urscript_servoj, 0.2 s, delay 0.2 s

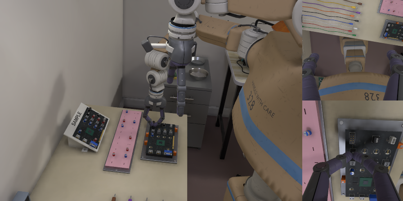R joints 92 59 -126 102 -56 -6 -37, 325 -419 52, 0 0 -100, -98 21 0, 0, tips 0 -8 146, 0 7 147. L joints 158 -16 -133 74 -32 78 -72, 347 8 470, 0 0 -100, 0 -100 0, 126, tips 0 75 146, 0 -74 147. Torso joints 570. Base. Camera 493 626 848, -12 -83 -54, -99 11 6
servoj([1.6105, 1.0318, -2.1927, 1.7855, -0.9826, -0.1067, -0.6447]) # right
rq_move(255) # right
set_thumb([0.000, -0.008, 0.146]) # right
set_index([0.000, 0.007, 0.147]) # right
servoj([2.7569, -0.2717, -2.3239, 1.2919, -0.5503, 1.3573, -1.2650]) # left
rq_move(0) # left
set_thumb([0.000, 0.075, 0.146]) # left
set_index([0.000, -0.074, 0.147]) # left
set_torso([0.570])
set_base([0.000, 0.000, 0.0000])

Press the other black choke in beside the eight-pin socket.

servoj([1.5240, 1.0204, -2.1393, 1.7306, -0.9647, -0.1215, -0.6807]) # right
set_thumb([0.000, -0.001, 0.143]) # right
set_index([0.000, -0.005, 0.142]) # right
servoj([2.7474, -0.2789, -2.3284, 1.2831, -0.5485, 1.3564, -1.2652]) # left
set_torso([0.572])
